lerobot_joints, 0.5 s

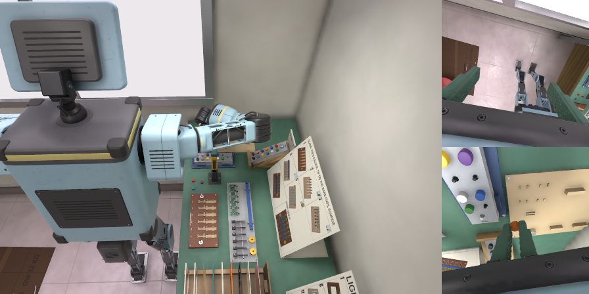R joints 76 73 -99 119 -132 86 137, 335 -450 85, 8 -44 -90, 99 17 1, 13. L joints -17 146 38 97 137 -83 36, 418 261 475, 0 0 -100, 0 -100 0, 110. Torso joints 512. Base. Camera -574 -401 1146, 63 -2 -77, -3 -100 0
{"right_j1.pos": 76.3, "right_j2.pos": 72.7, "right_j3.pos": -99.5, "right_j4.pos": 119.4, "right_j5.pos": -131.8, "right_j6.pos": 85.5, "right_j7.pos": 137.1, "right_grip.pos": 12, "left_j1.pos": -17.4, "left_j2.pos": 145.6, "left_j3.pos": 38.4, "left_j4.pos": 97.3, "left_j5.pos": 137.4, "left_j6.pos": -82.6, "left_j7.pos": 35.9, "left_grip.pos": 100, "t1.pos": 512.4, "forward.pos": 0.0, "left.pos": 0.0, "turn_left.pos": 0.0}

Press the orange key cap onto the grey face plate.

{"right_j1.pos": 73.2, "right_j2.pos": 64.6, "right_j3.pos": -101.2, "right_j4.pos": 126.3, "right_j5.pos": -130.8, "right_j6.pos": 96.3, "right_j7.pos": 159.8, "right_grip.pos": 0, "left_j1.pos": -17.6, "left_j2.pos": 145.6, "left_j3.pos": 38.3, "left_j4.pos": 97.3, "left_j5.pos": 137.4, "left_j6.pos": -82.5, "left_j7.pos": 35.9, "left_grip.pos": 100, "t1.pos": 512.7, "forward.pos": 0.1, "left.pos": 0.0, "turn_left.pos": 0.0}
